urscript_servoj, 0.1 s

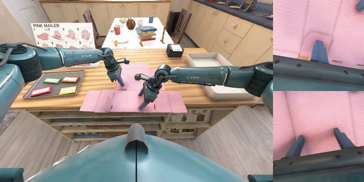R joints 82 32 -100 98 -88 54 -26, 445 -25 818, 0 42 -91, 100 0 0, 80. L joints 91 20 -113 62 -62 61 -58, 572 90 823, -3 -30 -95, -100 2 2, 0. Torso joints 347. Base. Head 0 48. Camera 107 0 1273, 67 0 -74, 0 -100 0
servoj([1.4250, 0.5538, -1.7515, 1.7180, -1.5425, 0.9398, -0.4542]) # right
rq_move(70) # right
servoj([1.5798, 0.3529, -1.9689, 1.0826, -1.0812, 1.0683, -1.0164]) # left
rq_move(255) # left
set_torso([0.347])
set_base([0.000, 0.000, 0.0000])
set_head([-0.0012, 0.8392])

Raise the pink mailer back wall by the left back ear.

servoj([1.4172, 0.5454, -1.7558, 1.7029, -1.5390, 0.9414, -0.4609]) # right
rq_move(69) # right
servoj([1.5856, 0.3603, -1.9663, 1.0857, -1.0808, 1.0739, -1.0190]) # left
rq_move(223) # left
set_base([0.000, 0.000, -0.0001])
